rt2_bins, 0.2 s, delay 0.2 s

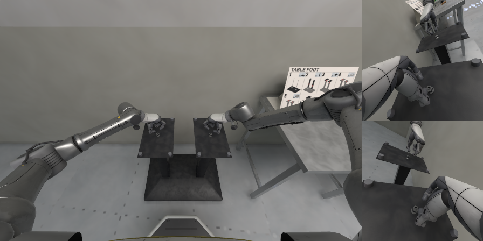R 636 -183 752, -5 8 -100, 53 85 5, 13, tips 16 30 122, 18 72 123, 7 47 80, -11 43 71. L 636 145 751, -4 -8 -100, -52 85 -5, 14, tips 16 -30 122, 18 -72 124, 7 -47 80, -11 -44 71. Base. Head 0 48. Camera 135 0 1403, 67 0 -75, 0 -100 0

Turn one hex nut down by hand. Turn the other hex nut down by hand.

0 130 130 133 126 122 98 222 128 128 128 128 128 128 128 128 128 128 128 128 131 126 134 129 122 157 221 128 128 128 128 128 128 128 128 128 128 128 128 128 128 128 128 128
